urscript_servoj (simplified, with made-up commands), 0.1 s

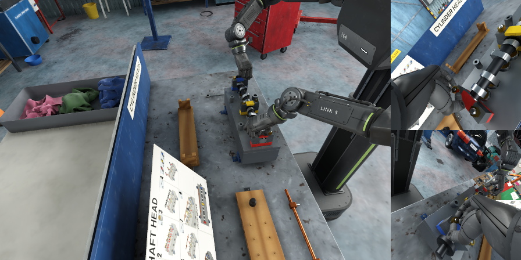R joints 81 54 -103 98 119 -57 -77, 446 -176 181, 0 -1 -100, -27 96 -1, 6, tips 14 26 91, 15 53 92, 6 36 62, -8 34 55, -18 33 50. L joints 78 57 -102 116 43 -52 60, 496 181 180, -3 1 -100, -96 29 3, 7, tips 14 -26 90, 15 -53 92, 5 -36 62, -8 -34 55, -18 -33 50. Torso joints 853. Base. Camera 710 674 773, 0 -68 -73, -99 9 -9
right: servoj([1.4209, 0.9406, -1.7921, 1.7119, 2.0825, -1.0000, -1.3389])
right: rq_move(235)
right: set_thumb([0.014, 0.026, 0.091])
right: set_index([0.015, 0.053, 0.092])
right: set_middle([0.006, 0.036, 0.062])
right: set_ring([-0.008, 0.034, 0.055])
right: set_little([-0.018, 0.033, 0.050])
left: servoj([1.3665, 0.9958, -1.7743, 2.0315, 0.7453, -0.9047, 1.0519])
left: rq_move(234)
left: set_thumb([0.014, -0.026, 0.090])
left: set_index([0.015, -0.053, 0.092])
left: set_middle([0.005, -0.036, 0.062])
left: set_ring([-0.008, -0.034, 0.055])
left: set_little([-0.018, -0.033, 0.050])
set_torso([0.853])
set_base([0.000, 0.000, 0.0000])

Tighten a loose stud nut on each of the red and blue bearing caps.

right: servoj([1.4032, 0.8215, -1.7502, 1.5708, 2.1341, -1.2756, -1.6916])
right: rq_move(245)
right: set_thumb([0.015, 0.027, 0.090])
right: set_index([0.016, 0.049, 0.091])
right: set_ring([-0.008, 0.034, 0.056])
left: servoj([1.2852, 0.9194, -1.6900, 2.0758, 0.5771, -1.2511, 1.5143])
left: rq_move(240)
left: set_thumb([0.014, -0.027, 0.090])
left: set_index([0.015, -0.054, 0.092])
set_base([0.000, 0.000, 0.0001])
